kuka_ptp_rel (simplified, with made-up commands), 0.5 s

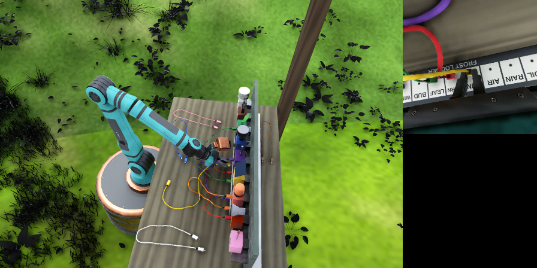R joints 8 -18 137 75 13 -83, 608 -33 869, 84 9 -53, -11 99 0, 13. Base. Camera 662 -924 2198, -14 62 -77, 97 23 2

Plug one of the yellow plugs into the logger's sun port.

PTP_REL {A1 -0.28, A2 1.27, A3 -0.87, A4 2.31, A5 -0.15, A6 -1.82}
GRIP(0.0)
